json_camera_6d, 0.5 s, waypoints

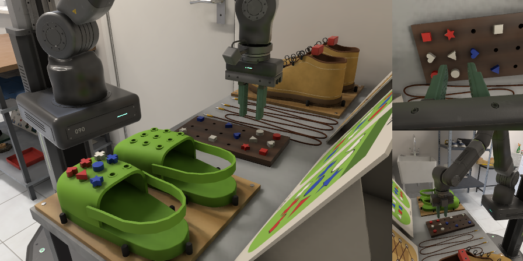R 123 -42 717, 3 89 45, -83 -23 51, 29. Camera 365, -4 -89 -45
{"arm": {"position": [0.123, -0.042, 0.717], "rotation": [-0.557, 0.385, -0.736, -0.830, -0.230, 0.508], "gripper": 0.029}}

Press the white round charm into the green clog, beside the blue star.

{"arm": {"position": [0.153, -0.026, 0.755], "rotation": [-0.540, 0.394, -0.744, -0.841, -0.216, 0.496], "gripper": 0.029}}
